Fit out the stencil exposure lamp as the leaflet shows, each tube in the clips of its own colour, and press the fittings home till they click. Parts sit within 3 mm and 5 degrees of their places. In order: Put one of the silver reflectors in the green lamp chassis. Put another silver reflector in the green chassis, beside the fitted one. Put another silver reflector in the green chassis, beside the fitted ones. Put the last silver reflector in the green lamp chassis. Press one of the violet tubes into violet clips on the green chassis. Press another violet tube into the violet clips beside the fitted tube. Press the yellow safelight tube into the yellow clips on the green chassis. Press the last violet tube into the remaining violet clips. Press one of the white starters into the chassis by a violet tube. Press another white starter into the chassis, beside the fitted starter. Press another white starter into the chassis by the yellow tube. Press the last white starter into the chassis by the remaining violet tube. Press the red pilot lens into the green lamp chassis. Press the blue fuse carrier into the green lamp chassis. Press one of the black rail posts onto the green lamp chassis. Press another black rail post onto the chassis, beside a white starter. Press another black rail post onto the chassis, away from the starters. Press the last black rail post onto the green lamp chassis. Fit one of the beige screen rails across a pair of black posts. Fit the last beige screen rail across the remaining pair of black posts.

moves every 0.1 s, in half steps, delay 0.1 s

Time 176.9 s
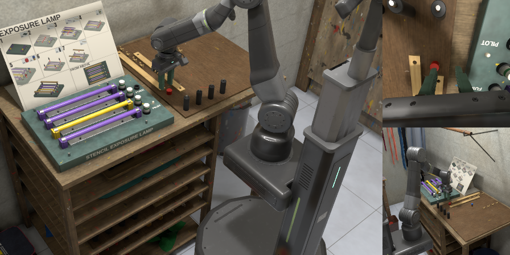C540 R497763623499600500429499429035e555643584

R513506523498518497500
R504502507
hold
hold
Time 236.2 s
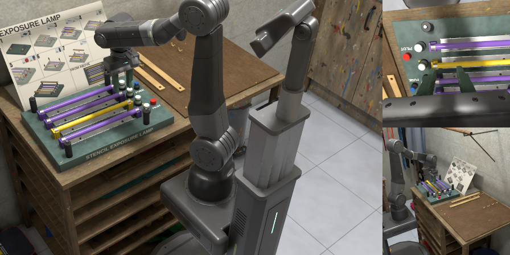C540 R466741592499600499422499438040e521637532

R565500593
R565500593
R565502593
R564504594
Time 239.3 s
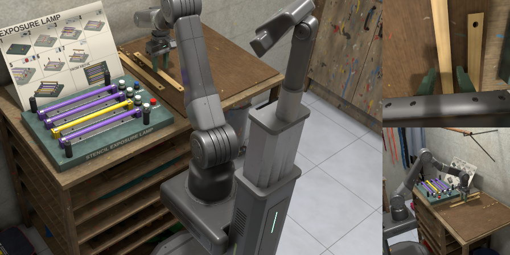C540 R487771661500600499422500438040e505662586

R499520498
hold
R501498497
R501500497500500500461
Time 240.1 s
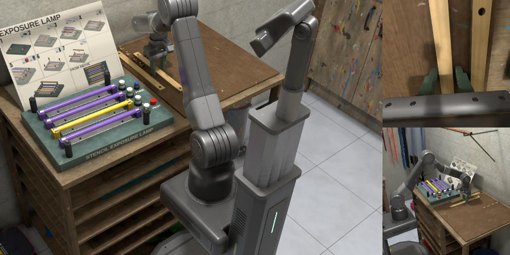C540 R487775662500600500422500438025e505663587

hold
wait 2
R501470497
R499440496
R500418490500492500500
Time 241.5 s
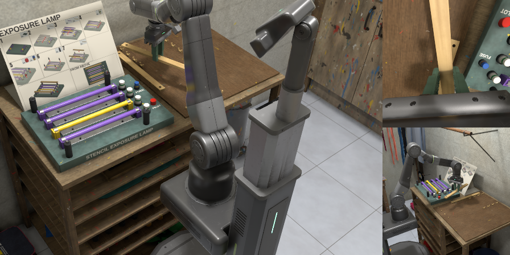C540 R485746636500600501458501409025e513644559

R434498434498462501500
R423500446498464501500
R418498454500464500500
R414498462500464500500
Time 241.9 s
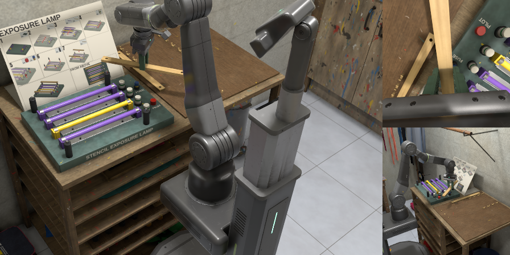C540 R468746624501600500485501401025e509644553

R413498467498464501500
R412500470498464501500
R411500471501464502500
R411500471501464502500
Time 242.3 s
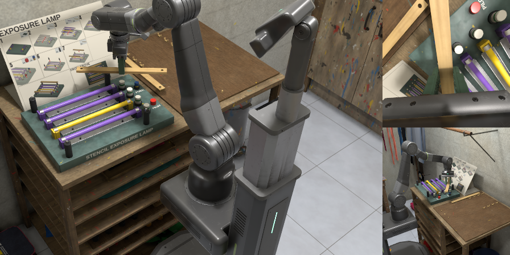C540 R451746618501600500509500400025e500646552

R411500471498464501500
R411500471498464501500
R412500473501464502500
R413502472501464502500
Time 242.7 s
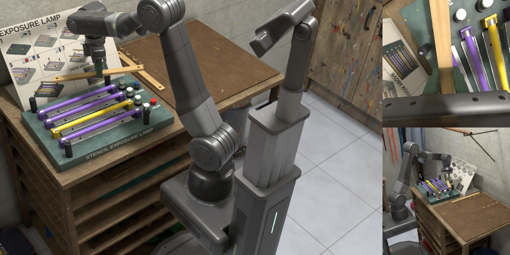C540 R431746612500600500536500407025e490651552

R414506473500464500500
R429514478498472501500
R450518483498480501500
R474510491
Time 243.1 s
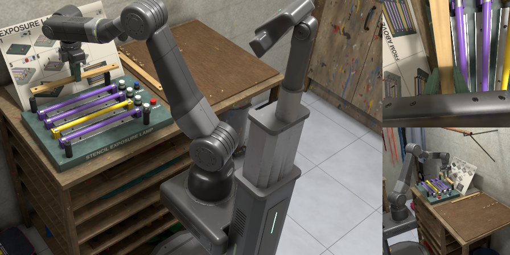C540 R414749607501600500557499418025e480656552

R492502496501498502500
hold
hold
hold
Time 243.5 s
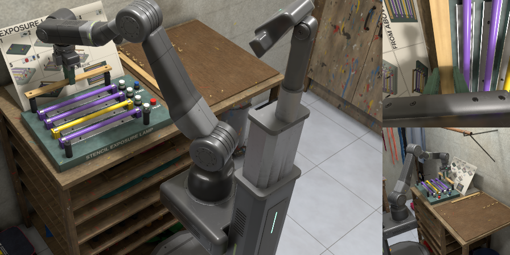C540 R412750606500600500559500420025e479657552

hold
R506498501
hold
hold
R503498501
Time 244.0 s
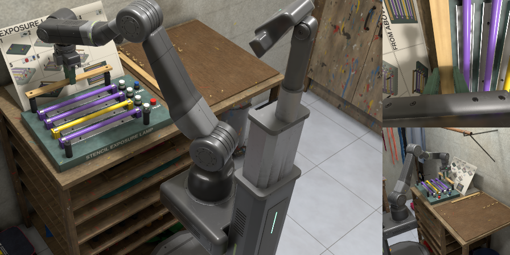C540 R412750606500600500559500419025e479657552

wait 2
R502502499
R502506499500498500500
R502508499
R502510499
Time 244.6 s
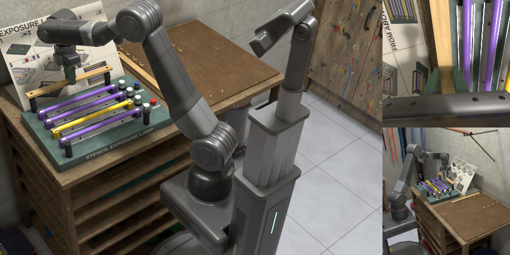C540 R412751606500600500560500420025e479657552

R502512499
R502510499
R502504499
hold
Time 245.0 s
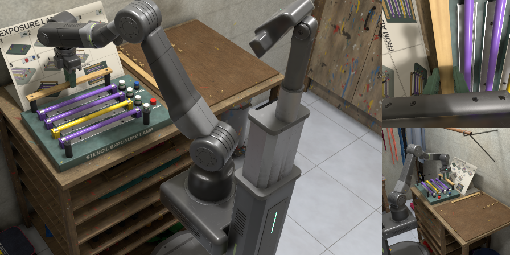C540 R412753606500600500560500420025e478657553

R503500501
hold
R503500501500500500512
hold
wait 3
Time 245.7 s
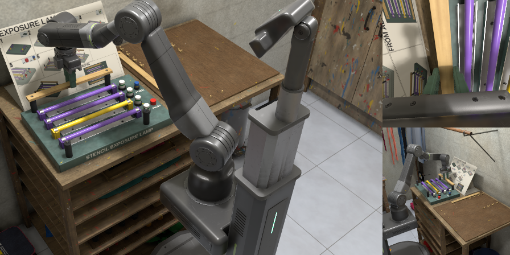C540 R412754606500600500560500420037e478658553

hold
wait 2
R511478502500504500500
R523462509500510500503
R541466521501520502500
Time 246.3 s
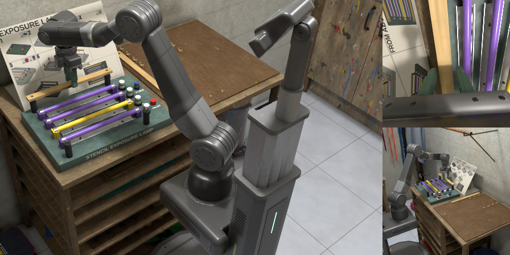C540 R415749608500600500556500417038e481656552

R557484531500530500500
R567492535500536500500
R566496533500536500500
R566496533500536500500
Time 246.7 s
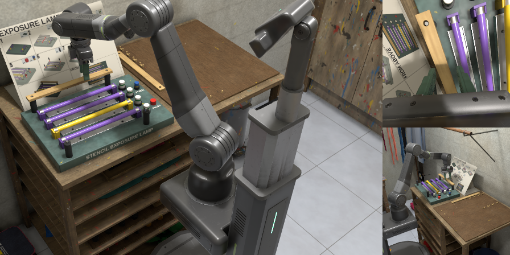C540 R429747615500600500532500405040e488652554

R567498535500536500500
R567498535500536500500
R567498532500536500500
R566498533500536500500
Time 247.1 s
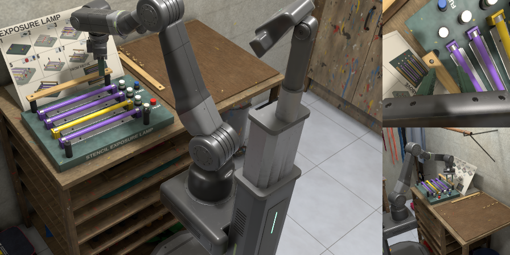C540 R443747622499600500505500400040e495650556

R566498533500536500500
R566498533500536500500
R566500533501536497500
R566500533501536497500
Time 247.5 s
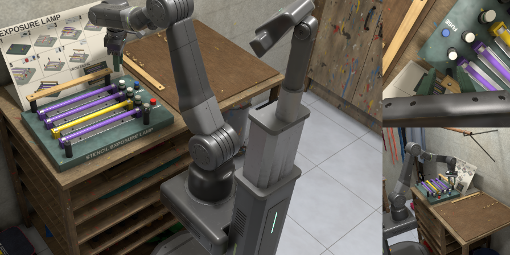C540 R457747630500600500477500403040e501648559

R566500533500536500500
R566500533500536500500
R563506532500536500500
R562514531500536500500
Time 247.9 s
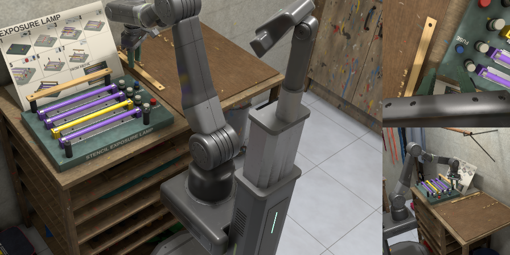C540 R469748637500600500454499411040e506648562

R559524530502536499500
R551538526502536499500
R542550520500536500500
R528556513500534500500
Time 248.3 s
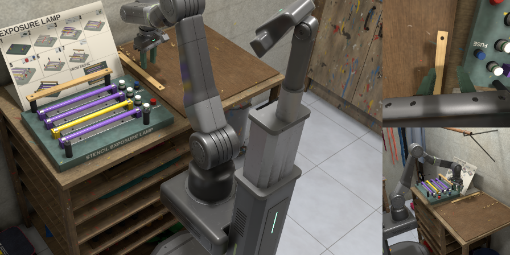C540 R481756643500600500432500427040e508650568

R516552506502530499500
R506532501502518499500
R502508499
hold
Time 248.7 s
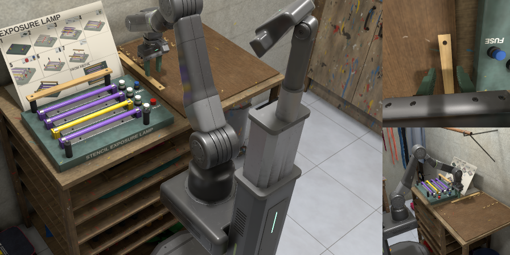C540 R483764644500600500422500438040e507652571

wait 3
R499500498
R498500497
hold
hold
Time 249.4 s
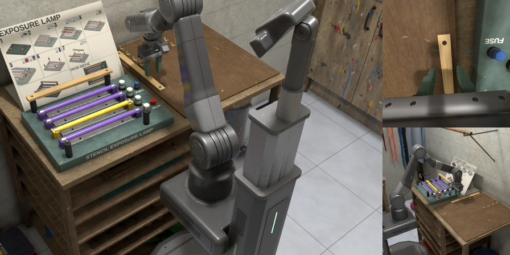C540 R482764644500600500422500437040e506652571

hold
R487502513
R474508530
R462514547
R454516557
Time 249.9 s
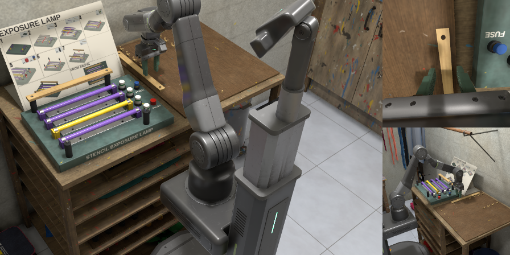C540 R477766650500600500422500437040e503656576

R449520561
R455524555
R474530532
R491534511
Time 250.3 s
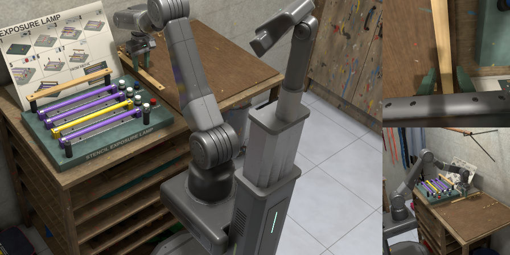C540 R468772661501600500422500437040e496666586

R500520500501500502500
hold
hold
R502498499500500500460
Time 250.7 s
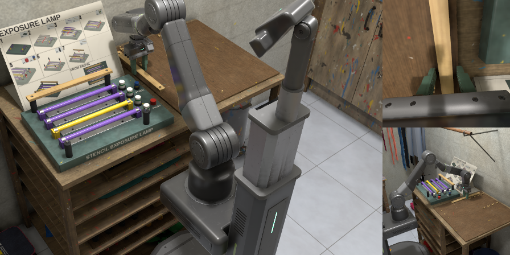C540 R468774661500600500422500437040e495667587

hold
hold
hold
hold
hold
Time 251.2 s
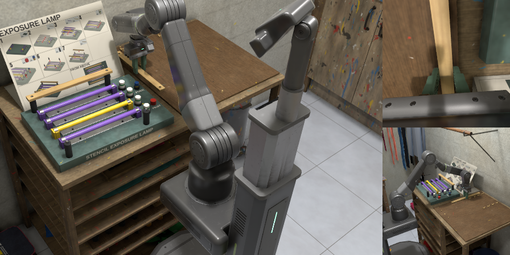C540 R468774661500600500422500437025e495667587

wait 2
R501472497
R502444496
R504416492
R509402484
